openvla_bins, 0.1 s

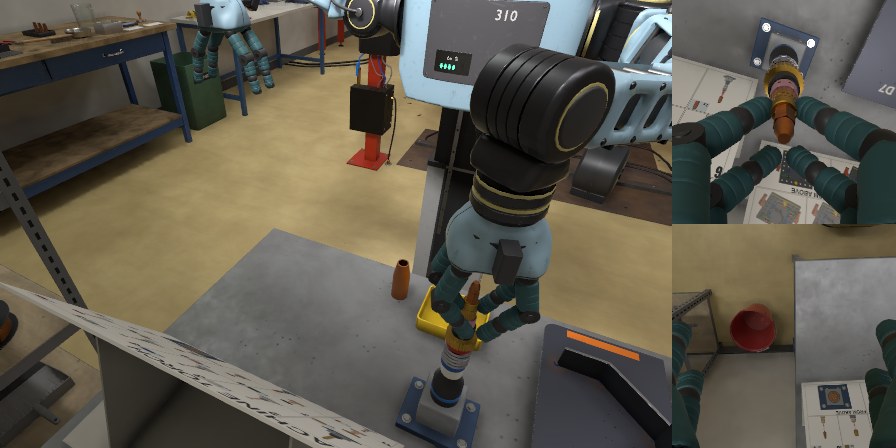R -185 -261 707, 1 81 59, 88 28 -39, 112, tips 19 -66 131, 19 66 131, -19 66 131, -19 -66 131. L 141 93 404, 1 80 60, 99 9 -14, 11, tips 19 13 131, 19 -14 131, -19 -9 129, -19 9 129. Base. Camera 554, 0 -81 -59

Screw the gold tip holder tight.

128 128 128 128 128 128 255 128 128 128 128 128 128 128 128 128 128 128 128 126 126 129 128 164 154 0 128 127 127 128 131 125 128 131 126 128 126 126 128 128 128
